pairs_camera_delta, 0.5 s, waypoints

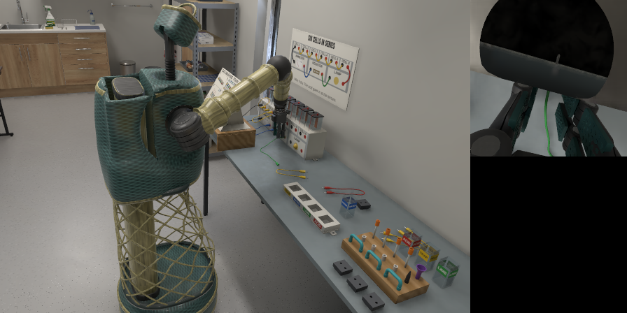R 270 -142 2212, 2 87 50, 37 46 -81, 32. Base. Camera 957, 5 -88 -46

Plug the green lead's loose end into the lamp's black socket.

position x=-7 y=-14 z=-38 rotation rx=-0.9 ry=+10.6 rz=+5.9 | base forward=+0 left=+0 turn_left=+0.0
